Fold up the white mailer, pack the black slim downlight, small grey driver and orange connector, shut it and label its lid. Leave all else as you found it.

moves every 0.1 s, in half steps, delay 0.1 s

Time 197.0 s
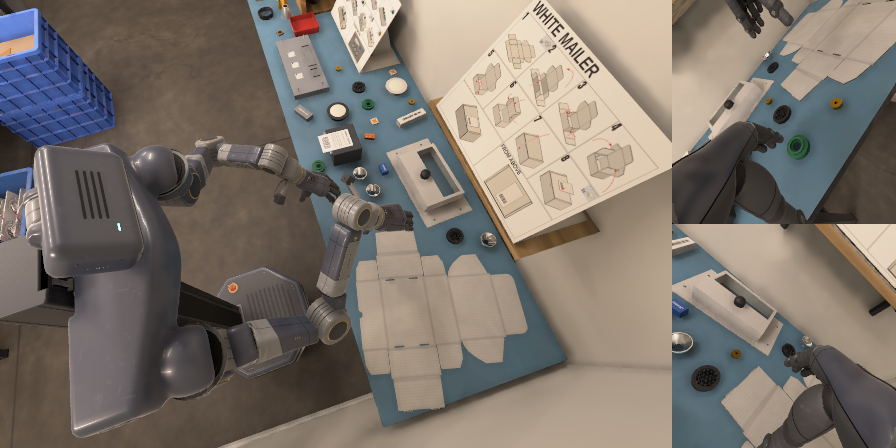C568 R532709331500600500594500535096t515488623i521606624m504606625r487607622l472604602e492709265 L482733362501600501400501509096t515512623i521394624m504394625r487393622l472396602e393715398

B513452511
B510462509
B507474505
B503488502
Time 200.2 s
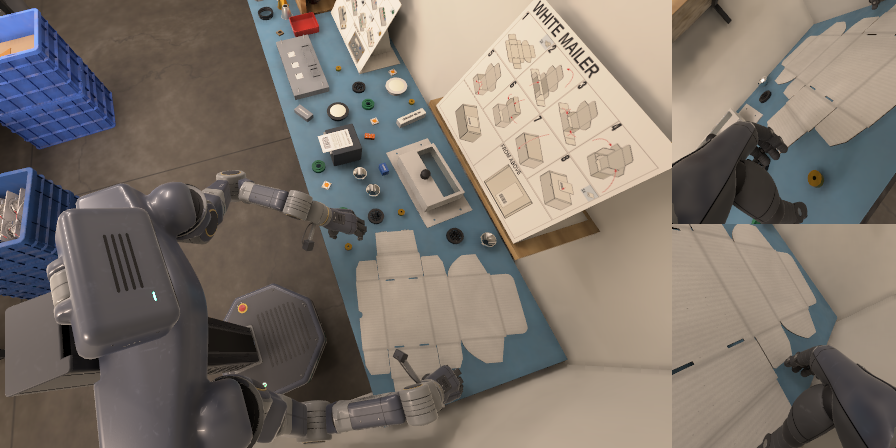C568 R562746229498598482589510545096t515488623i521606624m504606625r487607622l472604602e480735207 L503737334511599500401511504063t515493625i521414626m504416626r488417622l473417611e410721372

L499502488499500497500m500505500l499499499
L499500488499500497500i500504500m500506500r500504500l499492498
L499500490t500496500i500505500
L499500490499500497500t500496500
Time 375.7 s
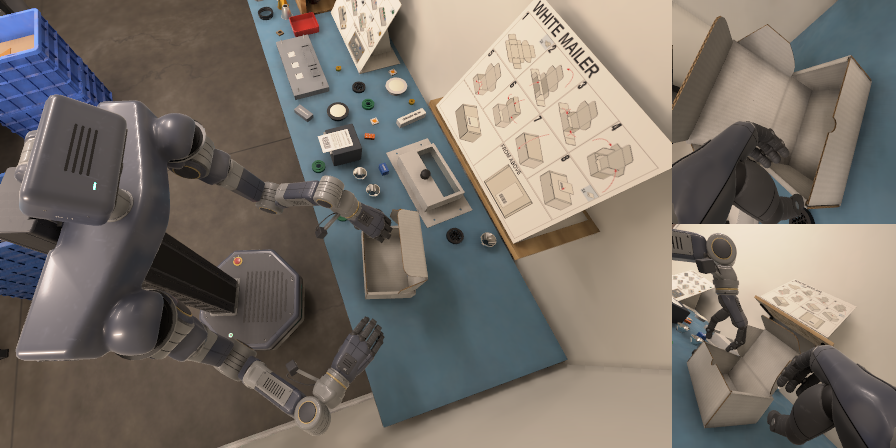C568 R513718263542570557542429557031t515524624i521570625m504570625r487571621l472573609e423738244 L521729338519596520416505554050t515486624i521420625m504421625r488420622l472418609e439732367

L482516607496478499500t500506500i500495500m500495500r500494500l500495500
L490524606496478499500t500503500i500497500m500497500r500497500l500497500
L494526604494476499500t500506500i500494500m500494500r500495500l500495499
L496522604494476497500t500503500i500497500m500497500r500497500l500498500
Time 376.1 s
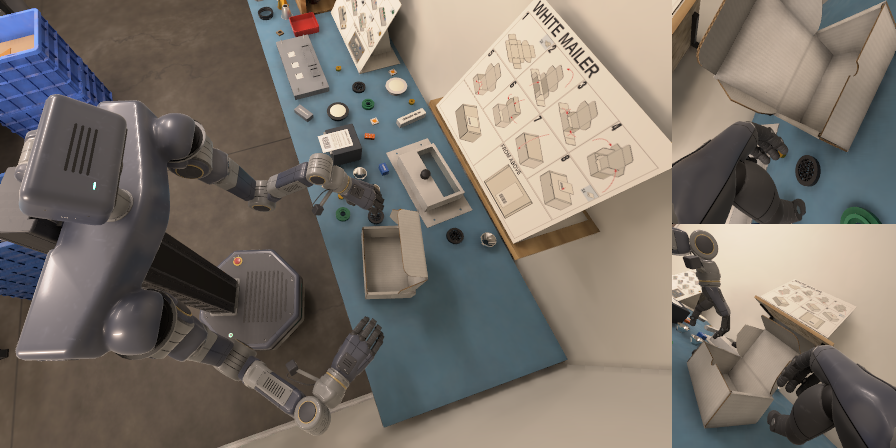C568 R513718263542570557542429557031t515524624i521570625m504570625r487571621l472573609e423738244 L517732361516597518408508539061t515491624i521415625m504415625r488414622l472412609e430737371

L496514606494474497500t500506500i500494500m500494500r500494500l501497499
L494508608494474497500t500503500i500497500m500497500r500497500l500498499
L488496607494474497500t500506500i500494500m500494500r500494500l500495498
L484484605494472497500t500504500i500497500m500497500r500497500l499495498
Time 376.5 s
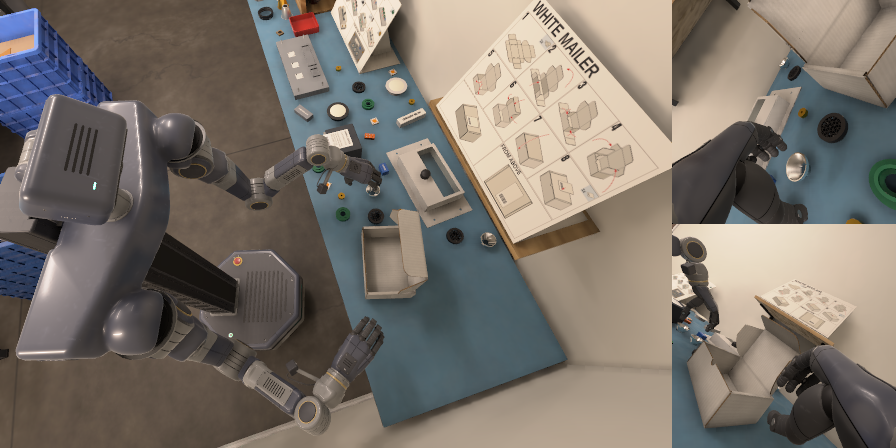C568 R513718263542570557542429557031t515524624i521570625m504570625r487571621l472573609e423738244 L516736384515598516403511521072t515496624i521409625m504409625r488409622l473410609e426738374

L480474602494472497500t500506500i500495500m500494500r500494500l499493497
L477472600494474499500m500497500r500497500
L475472600494476499500t500505500i500495500m500494500r500494500l500495498
L473476601496476497500m500496500r500496500
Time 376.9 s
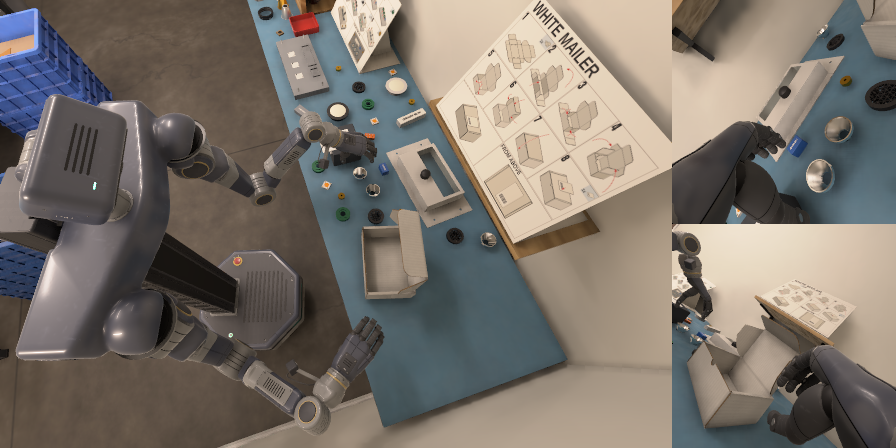C568 R513718264542570557542429557031t515524624i521570625m504570625r487571621l472573609e423738244 L511731409513598514401513497085t515503624i521403625m504403625r488403622l472402606e430736380

L470484603496476497500t500505500i500495500m500495500r500495500l500496498
L470490603494476497500
L472496603494478497500t501505499i500496499m500495500r500495500l500497498
L472502603496478497500
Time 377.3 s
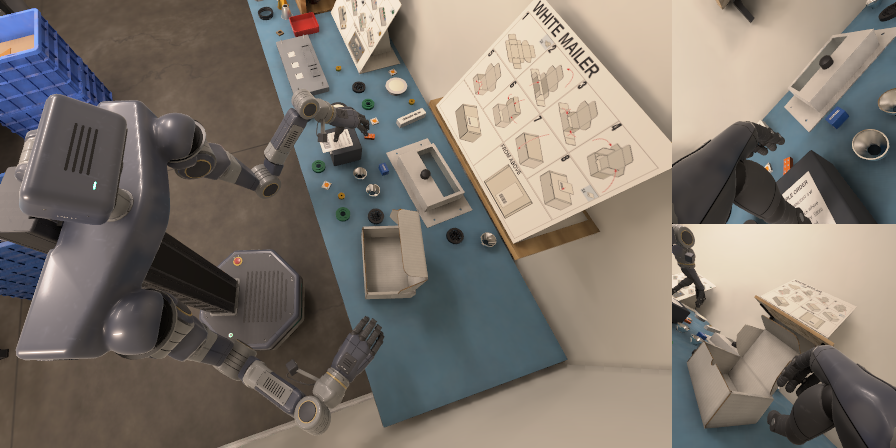C568 R513718264542570557542429557031t515524624i521570625m504570625r487571621l472573609e423738244 L506728429512599512403514481096t515509624i521397625m504398625r488397622l472398604e432733385

L474510604494476497500t500503499i500497499m500497500l500498499
L475516602494474499500i500497499r500499500
L475522600494474499500l499497498
L477526600496474497500
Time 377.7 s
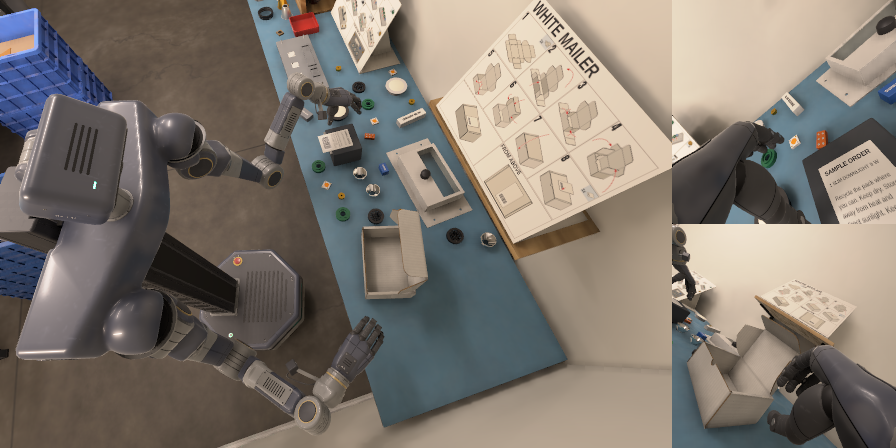C568 R513718264542570557542429557031t515524624i521570625m504570625r487571621l472573609e423738244 L501730452511599509408514463096t515512623i521395624m504394625r488393622l473397603e434730392

L480526590496476497500
L482522572496480497500
L491512541498488498500
hold
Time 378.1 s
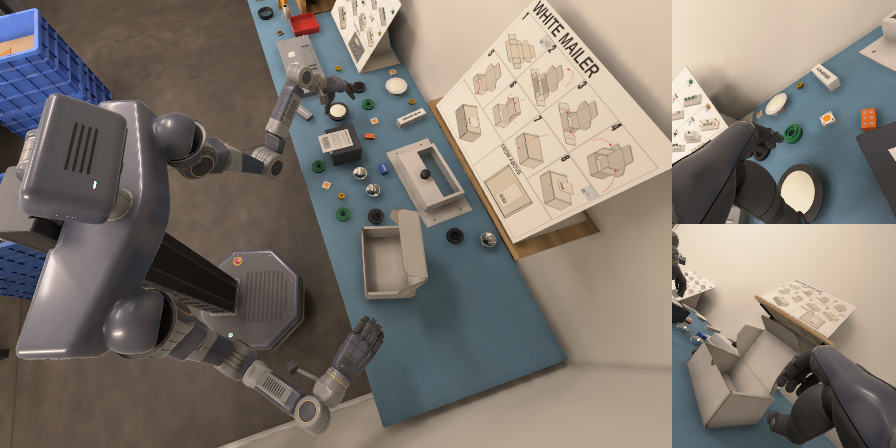C568 R513718264542570557542429557031t515524624i521570625m504570625r487571621l472573609e423738244 L497736471511599507416513447096t515513623i521394624m504394625r488393622l473399604e435726398

L498498498
hold
hold
hold
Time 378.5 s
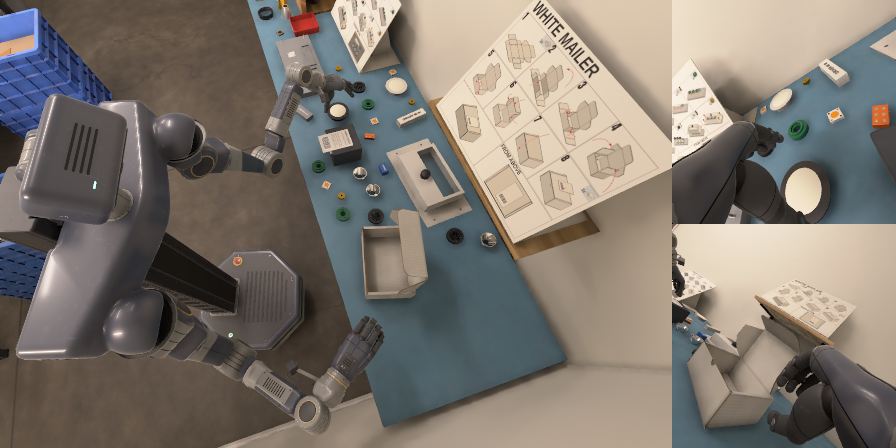C568 R513718264542570557542429557031t515524624i521570625m504570625r487571621l472573609e423738244 L496737473512599507417514446096t515513623i521394624m504394625r488393622l473399604e435726399

L500498498
hold
hold
L498498498
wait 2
L496520501497500506500
L494542503492500513500
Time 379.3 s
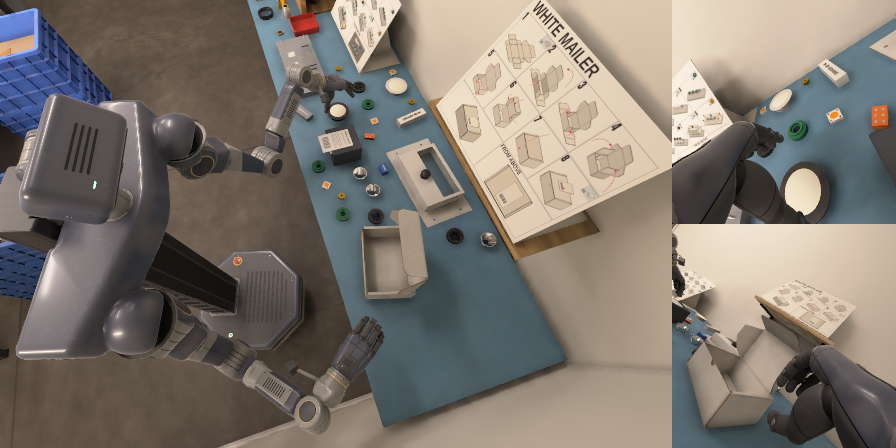C568 R513718264542570557542429557031t515524624i521570625m504570625r487571621l472573609e423738244 L496737473512599507417514446096t515513623i521394624m504394625r488393622l473399604e435726398

L493550505490500515500
L493548505490498515500
L496542503
L496532501
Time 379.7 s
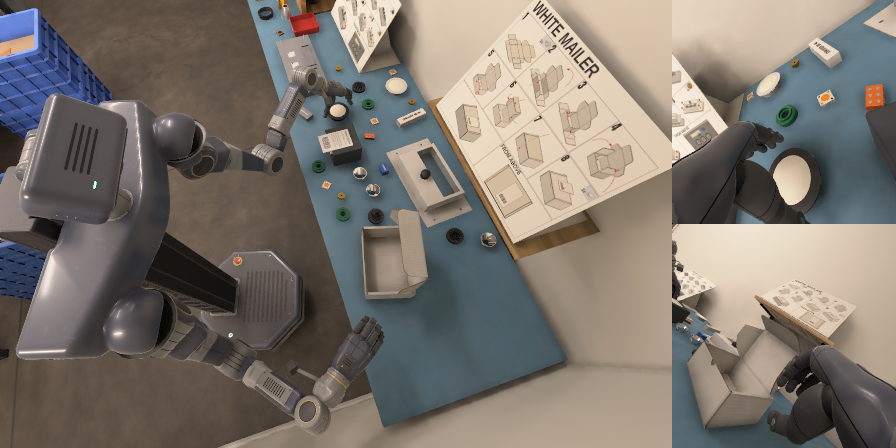C568 R513718264542570557542429557031t515524624i521570625m504570625r487571621l472573609e423738244 L495747474501600500417501445096t515513623i521394624m504394625r488393622l473399604e435725400

L496518497
L498504498
hold
hold
